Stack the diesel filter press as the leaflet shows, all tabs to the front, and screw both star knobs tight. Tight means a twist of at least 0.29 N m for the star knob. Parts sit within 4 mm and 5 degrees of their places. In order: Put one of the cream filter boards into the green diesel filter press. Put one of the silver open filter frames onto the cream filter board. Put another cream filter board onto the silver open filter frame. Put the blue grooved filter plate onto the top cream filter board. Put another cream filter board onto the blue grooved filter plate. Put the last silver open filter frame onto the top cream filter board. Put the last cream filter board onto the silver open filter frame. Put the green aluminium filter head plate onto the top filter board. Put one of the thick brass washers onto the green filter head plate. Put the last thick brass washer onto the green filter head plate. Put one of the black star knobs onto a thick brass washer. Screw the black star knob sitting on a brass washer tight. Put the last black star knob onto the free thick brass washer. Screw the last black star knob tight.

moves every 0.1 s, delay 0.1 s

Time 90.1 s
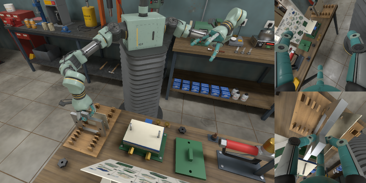C541 R433649371500600500530500595010t500481646i507507643m492507643e403605433 L595586440431561462452500588142t500582647i571459647m429459647e651599510

R500464501498500500500
R504465502494500502500
R509473502487500504500
R515480501480500506500
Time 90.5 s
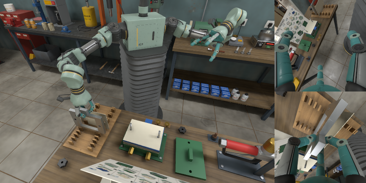C541 R434641371499600498530503595010t500481646i507507643m492507643e402600433 L595586440431561462452500588142t500582647i571459647m429459647e651599510

R519487500476500507500t500527484i498482494
R522490500474499507500
R524492500474499507500t500524488i483488486m517488486
R527494500474499507500
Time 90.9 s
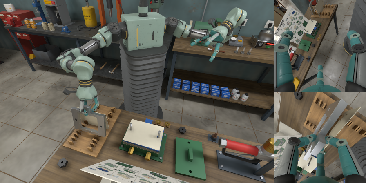C541 R439638370491596474529528592010t500481646i507507643m492507643e400601435 L595586440431561462452500588142t500582647i571459647m429459647e651599510

R529496500474500507500e510522499
R531498500474500508500
R533499500473500508500
R536500500473499508500
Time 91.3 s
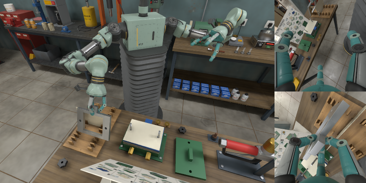C541 R448637368483584449525554581010t500482646i505509642m494508642e401607436 L595586440431561462452500588142t500582647i571459647m429459647e651599510

R539501500473499507500
R542502501473499507500
R546503502473499507500t500523487
R551504503473500507500
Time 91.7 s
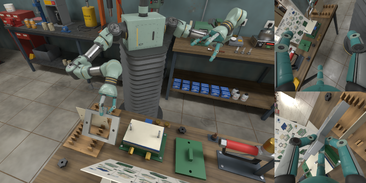C541 R460638367478566428519575563010t500482647i505509642m494508642e408616434 L595586440431561462452500588142t500582647i571459647m429459647e651599510

R555504504473500507500
R560504505473500507500
R563504506473500508500
R567504507472500508500
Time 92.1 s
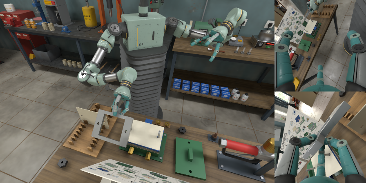C541 R476640367474542413513591540010t500482647i504509642m494509642e422629432 L596586440431561462452500588142t500582647i571459647m429459647e651599510

R570502508472500508500
R572500509472501508500
R573498511472501508500
R567498511475501508500
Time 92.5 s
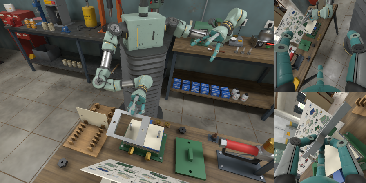C541 R498641368470514406504599514010t500482647i504509641m493509642e443638430 L596586440431561462452500588142t500582647i571459647m429459647e651599510

R554499511479500507500e557505500
R537500508485500505500e539501500
hold
R507498502495500501500
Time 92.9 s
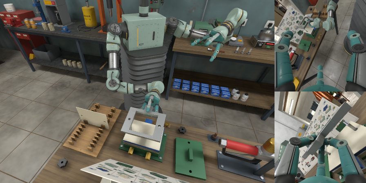C541 R515641370469492405497600493010t500482647i504509641m493509642e462641431 L596586440430561462452500588142t500582647i571459647m429459647e651599510

hold
hold
R499498501498499500500i487485488
hold
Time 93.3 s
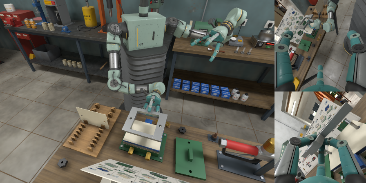C541 R516641370469491405497600491010t500482647i504509641m493509642e464641431 L596586440430561462452500588142t500582647i571459647m429459647e651599510

hold
R499497501498500501500
hold
hold
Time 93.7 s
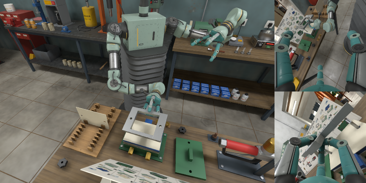C541 R517641370470490405497599490010t500482647i504509641m493509641e464641431 L596586440430561462452500588142t500582647i571459647m429459647e651599510

hold
hold
R498497501
R497497501
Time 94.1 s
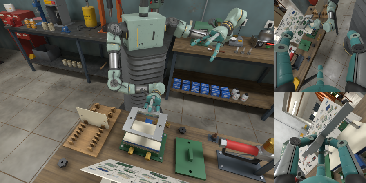C541 R517641370470489405496599490010t500482647i504509641m493509641e464641431 L596586440430561462452500588142t500582647i571459647m429459647e651599510

hold
hold
hold
hold
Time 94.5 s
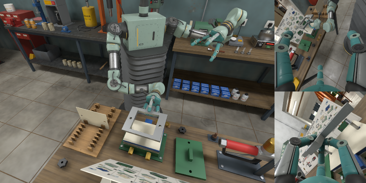C541 R516641370470489405496599490010t500482647i504509641m493509642e464641431 L596586440430561462452500588142t500582647i571459647m429459647e651599510

R496503501499498503500
R495509501500495506500
R494513500501493509500
R494512500501493509500
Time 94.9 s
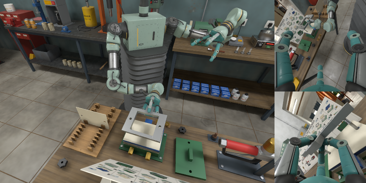C541 R516643370473489404493599491010t500482647i504509641m493509642e463641430 L596586440430561462452500588142t500582647i571459647m429459647e651599510

R495508500
hold
hold
hold
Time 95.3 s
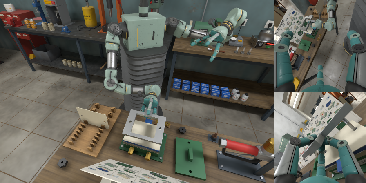C541 R515646370478489403487599492010t500482647i504509641m493509641e458639429 L596586440430561462452500588142t500582647i571459647m429459647e651599510

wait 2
R499502501499501500500
R500508502499502500500t500524486i488485489m516486488
R500515503501503500500
R500520503504503499500
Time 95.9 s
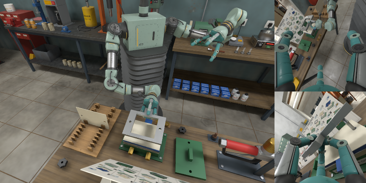C541 R515647370478490403487599492010t500482647i504509641m493509641e459640430 L596586440430561462452500588142t500582647i571459647m429459647e651599510

R500518503510502498500
R500516503516502496500
R500512503521502495500i487485488e502500500
R500511503523503494500e503499500
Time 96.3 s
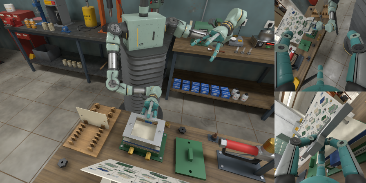C541 R515654371475498403489599501010t500482646i504510641m494509642e461643432 L596586440430561462452500588142t500582647i571459647m429459647e651599510

R500511503523502494500t500522487
R500510504521502495500t500521488i486484487m516485487
R500508503516501496500
Rm516485486
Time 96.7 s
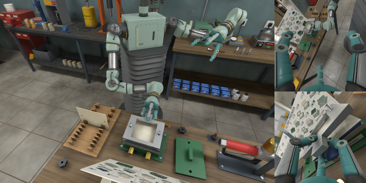C541 R515658371473523407496597525010t500484645i504511642m493510643e461642432 L596586440430561462452500588142t500582647i571459647m429459647e651599510

Rt500520489i485482485
hold
R500500503t500519490m517483485
hold
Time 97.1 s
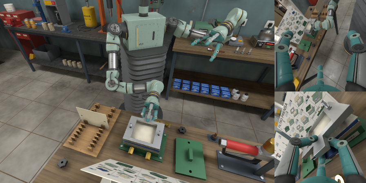C541 R515660371473530409498595532011t500485644i504512643m493510643e461643432 L596586440430561462452500588142t500582647i571459647m429459647e651599510

R500501503502500500500t500514493i488486489m514488489
Rt500505498i496495497m505495497
R500501504t500499500i501500500m499500500
Rt500498500i502501500m498501500
R500501504t500497500i503501500m497502500
R501501504t500497500i503501500m497503500
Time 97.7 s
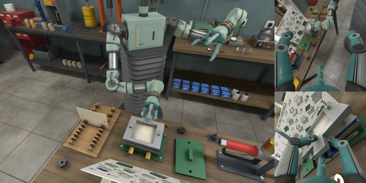C541 R515660371473531409498594533014t500482645i506513643m492511644e461643432 L596586440430561462452500588142t500582647i571459647m429459647e651599510

R501501505t500488501i514504502m486506502
R501501506i517503502m481507502
R502502507t500493501i515501503m478508503
R501502507500500500500i508501502m482506502
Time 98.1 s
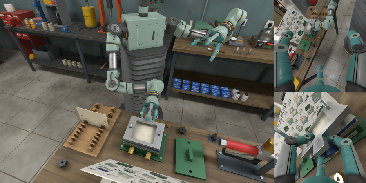C541 R516660372473532409498594534032t500472646i517516645m483512645e462643433 L596586440430561462452500588142t500582647i571459647m429459647e651599510

R500503507i506499502m486506502
R500503507i505498500
R501502509i505498500m502500500
R503500516i503495500m508497500
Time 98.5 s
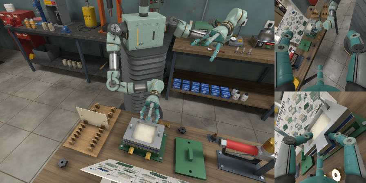C541 R516662374473532409498594534052t500470646i525519647m465518647e462645434 L596586440430561462452500588142t500582647i571459647m429459647e651599510

R505499523i501496500m509497500
R507500529i498499500m506497500
R505500530501499499500m506498499
R493498527505497495500m506498499
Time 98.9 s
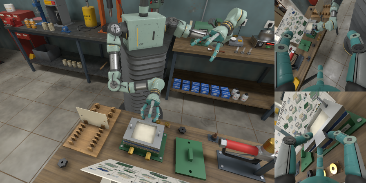C541 R518662380473532409498594534048t500470646i528514647m470516647e464648438 L596586440430561462452500588142t500582647i571459647m429459647e651599510

R479496520510495490500m502500500
R465492512514494486500e452499500
R456487506516494484500
R451482501517494483500m499500500
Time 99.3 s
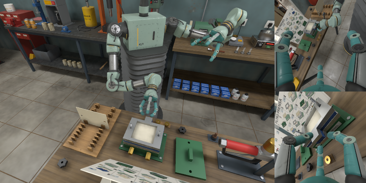C541 R515662387480541411504591541044t500470646i527515647m475515647e458652442 L596586440430561462452500588142t500582647i571459647m429459647e651599510

R448477497518495483500
R445474493519496484500
R443471490519497485500
R440469488520498485500
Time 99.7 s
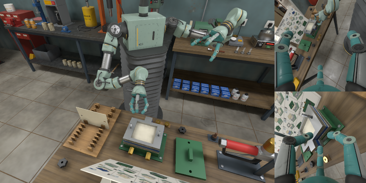C541 R500657387494560420517579558044t500470646i527515647m474515647e438647441 L596586440430561462452500588142t500582647i571459647m429459647e651599510

R438468487520498486500
R436468486521499486500
R434469487521499486500
R433471488521499486500
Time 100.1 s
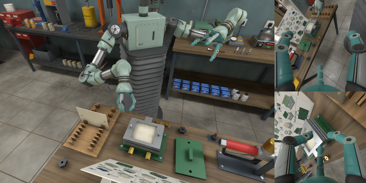C541 R481648383506576435527562574044t500470646i527515647m474515647e417634440 L596586440430561462452500588142t500582647i571459647m429459647e651599510

R432472489521498486500
R432475491521498486500e450456524
R432478493521497486500e458460524
R433484497520497485500e466467524
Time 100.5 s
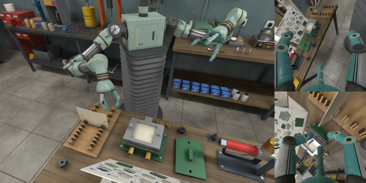C541 R461640380519587454533539586044t500470646i527515647m474515647e397617445 L596586440430561462452500588142t500582647i571459647m429459647e651599510

R433489501520496485500e472471522
R435495506519496485500
R440499509518495486500
R455507509513496489500
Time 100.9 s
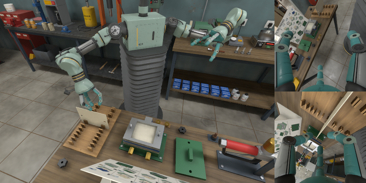C541 R440637380535590474534514593044t500470646i527515647m474515647e387607453 L595586440430561462452500588142t500582647i571459647m429459647e651599510

R471512508508497493500
R485512506
R494507504502499499500
hold
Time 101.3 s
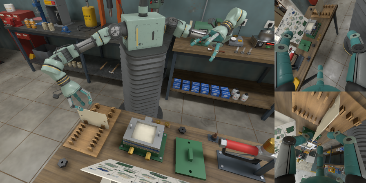C541 R429640383545588486531499595044t500470646i527515647m474515647e384604457 L595586440431561462452500588142t500582647i571459647m429459647e651599510

hold
hold
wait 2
R501499502
R502499502
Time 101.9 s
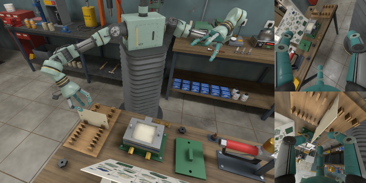C541 R428641383545588487531498595044t500470646i527515647m474515647e384604457 L595586440431561462452500588142t500582647i571459647m429459647e651599510

hold
hold
hold
hold
R499509502t500504500i495498500m505498500
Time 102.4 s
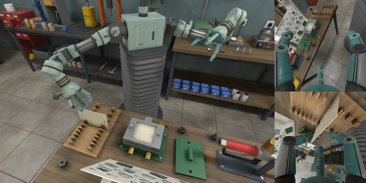C541 R429641383545588487531498595044t500470646i527515647m474515647e384604457 L595586440431561462452500588142t500582647i571459647m429459647e651599510

R498519502
R498527502t500504500i495498500m505497500
R499526502t500504500i495497500m505497500
R500519502t500504500i495497500m505497500
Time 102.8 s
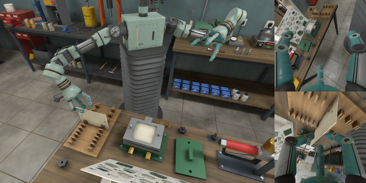C541 R428646383545588487530498595034t500475646i522513647m479512647e384607458 L595586440431561462452500588142t500582647i571459647m429459647e651599510

Rt500504501i495497500m505497500
Rt500504501i495497500m505497500
Rt500505500i495497500m505497500
Rt500506500i495497500m505497500
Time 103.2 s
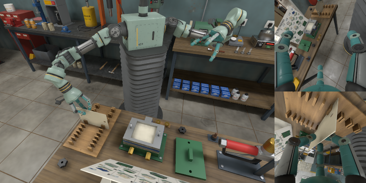C541 R428650383545588487531498595022t500480647i516509647m484509647e385610459 L595586440431561462452500588142t500582647i571459647m429459647e651599510

Rt500506500i495497500m505497500
Rt500506500i495497500m505497500
Rt500506499i494497499m505497499
Rt500506499i494497499m505497499
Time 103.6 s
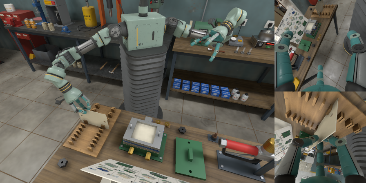C541 R428650383545588487531498595008t500487647i510506647m490506647e385610459 L595586440431561462452500588142t500582647i571459647m429459647e651599510

Rt500505500i495497500m505497500
Rt500501499i498498499m502499499
Rt500504497i495496496m506496496
R500499501t500508495i491494493m509494493
Rt500509495i490494493m510494493
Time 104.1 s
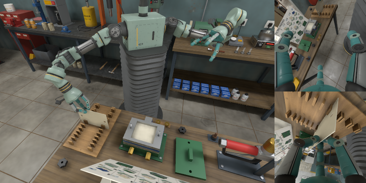C541 R428650383545588487531498595001t500490646i507504647m493504646e385610459 L595586440431561462452500588142t500582647i571459647m429459647e651599510

Rt500509496i490494494m509494494
Rm510494494
R500496502
R500488502
R500478501
R501469501499500500500
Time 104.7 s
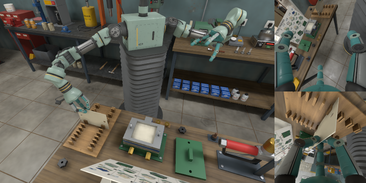C541 R428650383545588487531498595000t500490646i506504646m494504646e385609459 L595586440431561462452500588142t500582647i571459647m429459647e651599510

R504465500497500501500
R515466497491501502500e500494496
R529469492484502504500
R541472489478503506500
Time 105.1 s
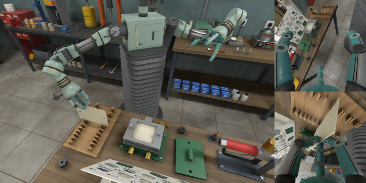C541 R429640383544588485531501595000t500491646i506504646m494504646e383604458 L595586440431561462452500588142t500582647i571459647m429459647e651599510

R548474488475503507500
R552476488474502507500
R554479488474502507500e524527480
R557481489474502507500e530531476
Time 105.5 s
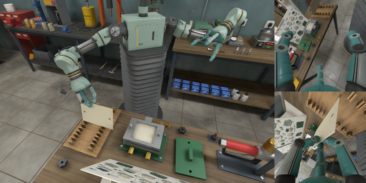C541 R442633378537585463532526591000t500491646i506504646m494504646e386608456 L595586440431561462452500588142t500582647i571459647m429459647e651599510

R559484490474502507500e537535473
R561488492474501507500e543538472
R561492494474501508500e549542473
R561497496474501508500
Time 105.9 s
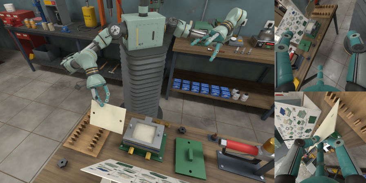C541 R460628373529575440530552580000t500491646i506504646m494504646e395618448 L595586440431561462452500588142t500582647i571459647m429459647e651599510

R559502498473501509500
R556507500473501509500
R553511503474500508500i492493495
R548515504474500508500
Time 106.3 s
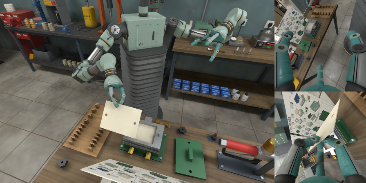C541 R478628371522558421525575562000t500490646i506504646m494504646e412632442 L596586440431561462452500588142t500582647i571459647m429459647e651599510

R543517505474500508500
R538519505473500508500
R534519505473499508500
R531519505473499507500
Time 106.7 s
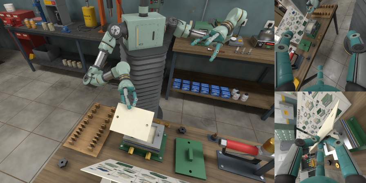C541 R493633371517537409517590539000t500490646i507504646m494504646e424645445 L596586440430561462452500588142t500582647i571459647m429459647e651599510

R528519504473499507500
R525518503473499507500
R522518503473499507500m509493493
R519518502476498506500
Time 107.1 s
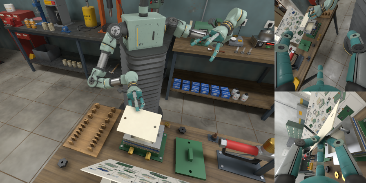C541 R502638372516511402509599513000t500490647i507504646m494504646e428651450 L596586440430561462452500588142t500582647i571459647m429459647e651599510

R515518502480498505500
R509513502486499504500
hold
hold
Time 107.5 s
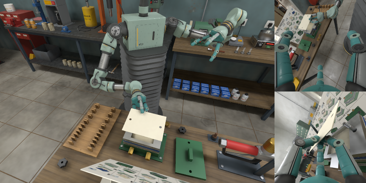C541 R508644372517490402503599490000t500490647i506504646m494504645e431654453 L596586440430561462452500588142t500582647i571459647m429459647e651599510

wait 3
R499498500
hold
R498498499
R498498499
hold
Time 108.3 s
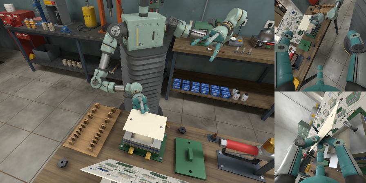C541 R508644372517487402502599487000t500490647i506504646m494504645e431654453 L596586440430561462452500588142t500582647i571459647m429459647e651599510

hold
hold
R498509501500500498500
R497518502501501497500t500509495i492494495m509492494
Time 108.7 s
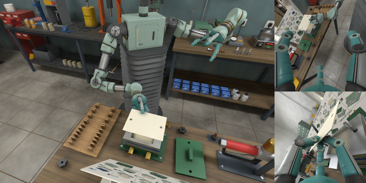C541 R508644372517487402502599487000t500490647i506504646m494504645e431654453 L596586440430561462452500588142t500582647i571459647m429459647e651599510

R497525502501501497500
R498523502501501497500
R498518502501501499500
R499512501503500499500
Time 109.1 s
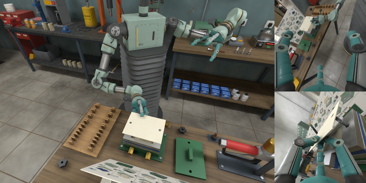C541 R507651372516487402505599488000t500490646i506504646m494504646e432656455 L596586440430561462452500588142t500582647i571459647m429459647e651599510

R499507501508500500500
R499503501513500501500
R498500501516500501500
R499498501518499501500
